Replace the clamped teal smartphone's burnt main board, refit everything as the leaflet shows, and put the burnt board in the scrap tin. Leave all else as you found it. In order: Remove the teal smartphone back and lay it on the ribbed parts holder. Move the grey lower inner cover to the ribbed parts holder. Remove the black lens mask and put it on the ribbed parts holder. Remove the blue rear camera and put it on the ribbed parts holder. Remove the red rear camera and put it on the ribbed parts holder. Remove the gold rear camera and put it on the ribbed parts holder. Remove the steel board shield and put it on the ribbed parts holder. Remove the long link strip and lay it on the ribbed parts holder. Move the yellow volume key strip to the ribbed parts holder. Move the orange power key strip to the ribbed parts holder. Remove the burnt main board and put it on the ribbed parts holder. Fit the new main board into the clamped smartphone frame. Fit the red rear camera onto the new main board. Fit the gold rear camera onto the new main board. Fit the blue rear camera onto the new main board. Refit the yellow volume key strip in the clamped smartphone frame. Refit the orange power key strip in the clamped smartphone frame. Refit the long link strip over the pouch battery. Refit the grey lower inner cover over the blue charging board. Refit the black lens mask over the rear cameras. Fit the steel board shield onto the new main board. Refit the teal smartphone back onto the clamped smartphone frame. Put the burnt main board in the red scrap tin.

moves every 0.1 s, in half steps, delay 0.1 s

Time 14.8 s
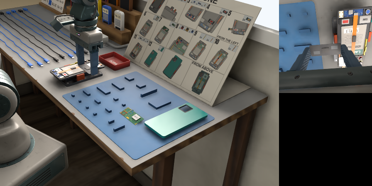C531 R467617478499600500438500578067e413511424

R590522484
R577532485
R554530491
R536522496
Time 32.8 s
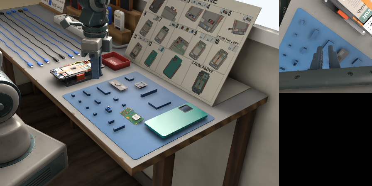C531 R472617470500600500516500599012e414511422

R477502559501462502500
R475502560501460502500
R475500560500460500500
R478500560500460500500
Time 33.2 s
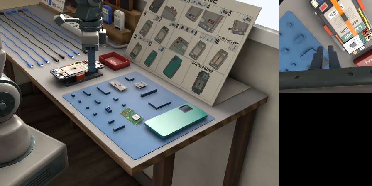C531 R467617482500600500488500599012e418511426

R478500560502462499500
R477502559502462499500
R475502557500462500500
R479504552501460502500
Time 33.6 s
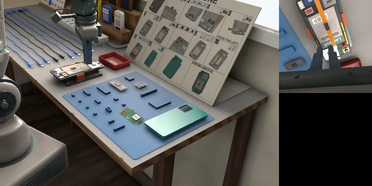C531 R462618494501600500461500592012e421512431

R484506544501462502500
R488504532500470500500
R493502522500480500500
R497500509500488500500
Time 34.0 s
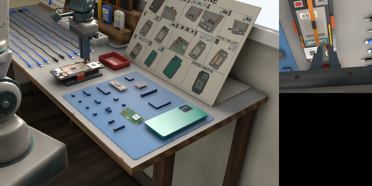C531 R459618503500600500440500580012e424513437

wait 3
R500500500
hold
hold
R500508500
R500516500500502500500
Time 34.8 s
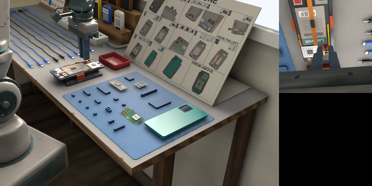C531 R459619503500600500437500578012e425513437

R500518500
R500512500
R500506500
hold
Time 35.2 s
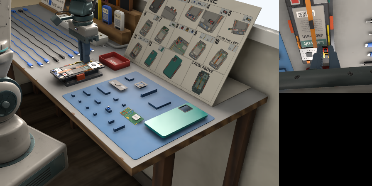C531 R459621503500600500438500578012e426513439

hold
R500500500502500499497
hold
R499500498500500500500
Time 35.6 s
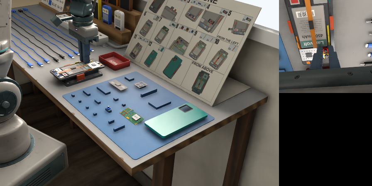C531 R459622503500600500438500578008e426513439

hold
R500500500
R500500500500500500492
hold
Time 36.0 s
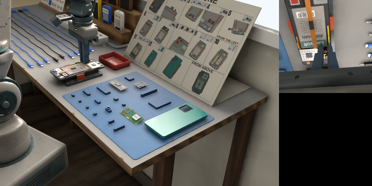C531 R459622503500600500438500578006e425513439

hold
R500498500
R500496500
R500494500
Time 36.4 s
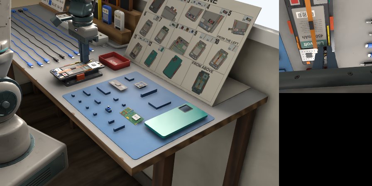C531 R459622503500600500438500578005e425513439

hold
hold
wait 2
R500488500
R501480497
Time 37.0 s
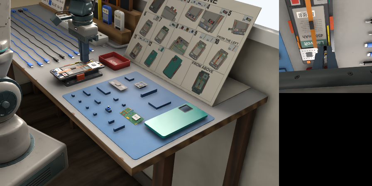C531 R459621503500600500438500578005e425513438

R505480482
R512488463
R520490439
R524492420
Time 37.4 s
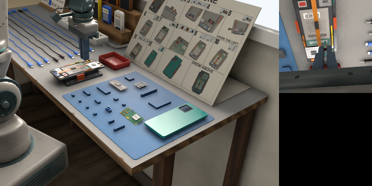C531 R460618500500600500438500578005e423512435

R526494409
R526498406
R528500405
R530502404e464500471
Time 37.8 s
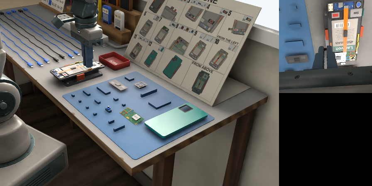C531 R465616482500600501438500578005e416511425

R528502405
R526506406
R523516415
R522526428
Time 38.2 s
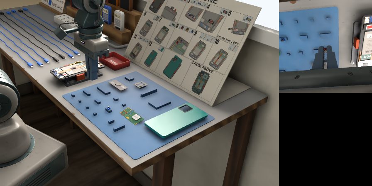C531 R470617463500600501438499578005e409511420

R516524448
R510518467
R504508485
hold
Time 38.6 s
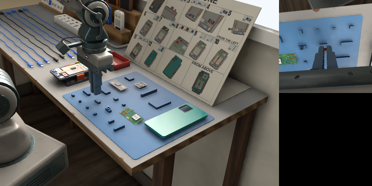C531 R474622451500600501438500578005e410511419

hold
hold
R500512500
R502522499
R502522499
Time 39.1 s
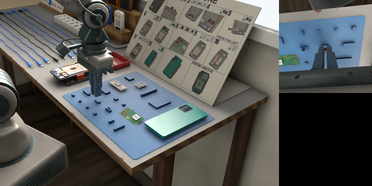C531 R474623451500600500438500578005e410511419

R500514500
R500508500
R500504500500498500500
R500502500
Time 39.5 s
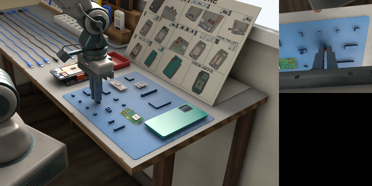C531 R474626450500600500438500578005e413511421

hold
hold
R500502500500500500510
R500500500500500500508
hold
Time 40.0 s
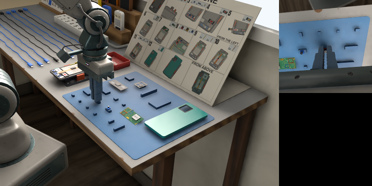C531 R474626450500600500437500578015e413511421

hold
R500494500
R500484500
R498474511
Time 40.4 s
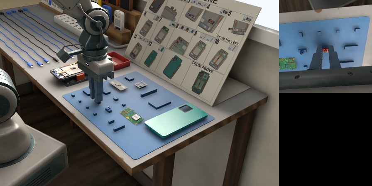C531 R474626450500600500437500578013e413511420

R494470528
R489472553500500500503
R483472576
R480478593
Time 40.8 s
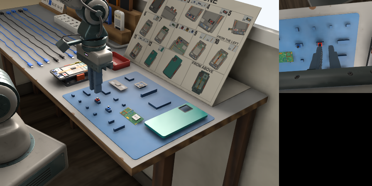C531 R473620456500600500437500578016e410511419

R479490598
R478498601
R479500603
R478500601
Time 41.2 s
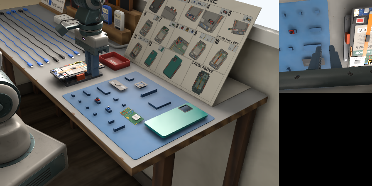C531 R469617475500600500437501578016e415511424

R478502601
R481504594
R483506583
R485506565
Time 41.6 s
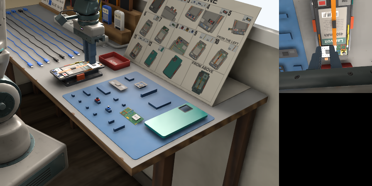C531 R464618496500600500437501578016e423512434

R488504544
R495502525
hold
hold
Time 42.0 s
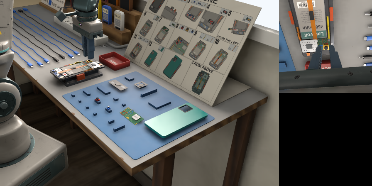C531 R462619506500600500437500578016e428514439

hold
hold
hold
R502508499
R502516499
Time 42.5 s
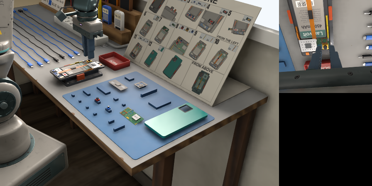C531 R462619506500600500437500578016e428514439

R500518500498502501500
R500512500
R500506500
hold
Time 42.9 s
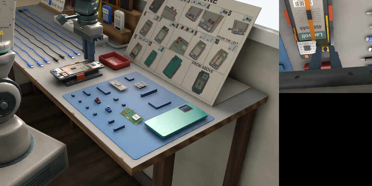C531 R462622506500600499438500579016e429514441

hold
R500500500500500500493
hold
R500500500500500500491
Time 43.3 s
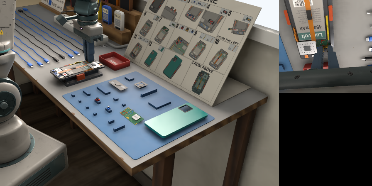C531 R462622506500600500438500579009e429514441

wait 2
R500498500
R500496500
R500494500
R500494500
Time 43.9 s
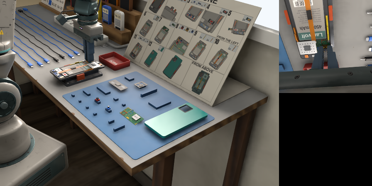C531 R462621506500600499438500578007e429514441

hold
hold
hold
R500490500
R501480497
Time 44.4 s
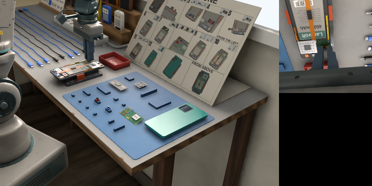C531 R462621506500600499438500579007e429514441

R508480483
R517488465
R530492440
R539492421
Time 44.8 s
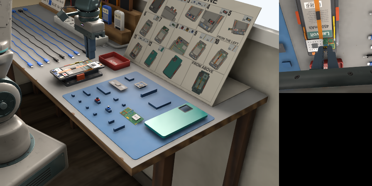C531 R465617502500600500438500578007e427513438

R546494410
R546498407
R545500405
R546500407
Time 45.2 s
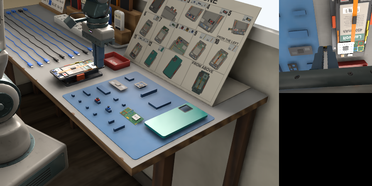C531 R474617483500600500438500578007e422512430

R546502407
R545508408
R541516417
R535524429
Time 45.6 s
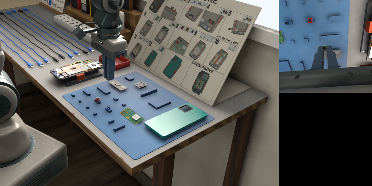C531 R483618464500600500438500578007e420511426

R525524450
R515518468
R507510486
hold
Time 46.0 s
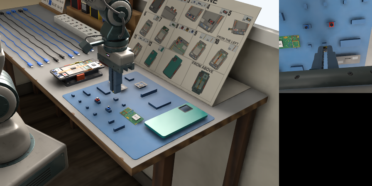C531 R487622455500600500438500579007e422512426

R500500500
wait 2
R500510500
R500520500
R503522501
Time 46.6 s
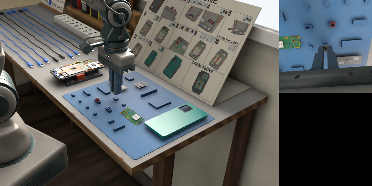C531 R487623455500600500438500579007e423512426

R501516502
R500508500
R500502500502498499500
hold
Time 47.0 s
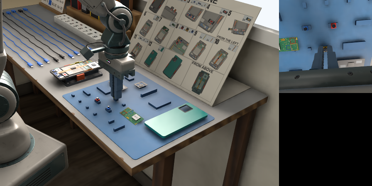C531 R488626455500600500438500579007e425512427

R500500500500500500500
hold
hold
R500500500500500500510
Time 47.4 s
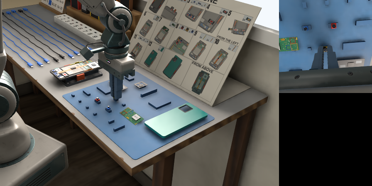C531 R488626455500600500438500578008e425512427

R500500500500500500508
hold
hold
R500498500
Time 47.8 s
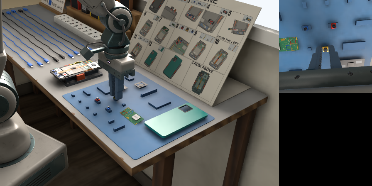C531 R488626455500600500438500578016e425512427

R500488500
R499478503
R492472517
R484470537500500500530
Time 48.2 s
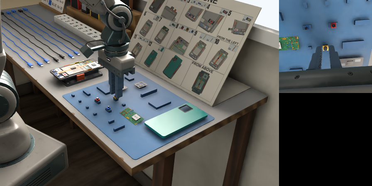C531 R488624455500600500438500578016e424512426

R472470562
R462474580
R458484593
R456494596
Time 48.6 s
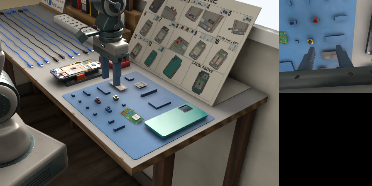C531 R482618466500600500438500578046e420511426

R455502595
R456504594
R460506584
R467508573
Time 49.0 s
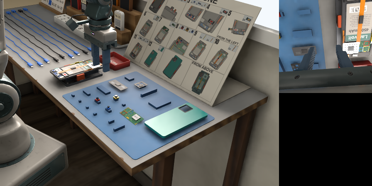C531 R473617486500600499438501578046e423512431

R477508552
R485506532
R493504514
hold
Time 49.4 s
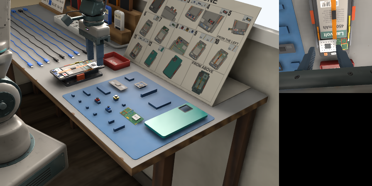C531 R468619497500600499438501578046e426513436

hold
R500500500
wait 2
R500508500
R499516498
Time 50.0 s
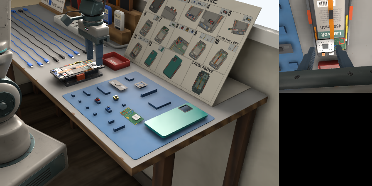C531 R468619498500600500438500578046e426513436

R500518500
R500512500
R500506500
hold
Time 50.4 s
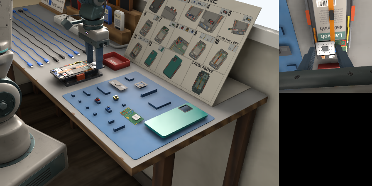C531 R468622498500600500438500578046e428513438

hold
R500500500501500502495
hold
hold
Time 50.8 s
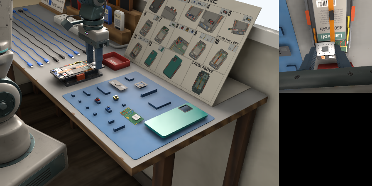C531 R468622498500600500438499578041e428513438

hold
R500500500500500500489
hold
hold
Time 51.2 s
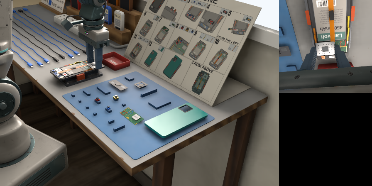C531 R468622498499600500438499578039e428513438

hold
R500498500
R500496500
R500494500
R500492500
R500496500
hold
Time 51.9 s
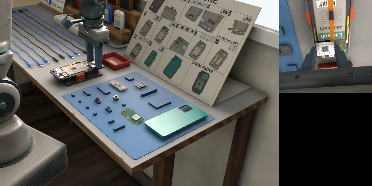C531 R468621498499600500438499578039e427513437

R500498500
hold
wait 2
R500492500
R506482498
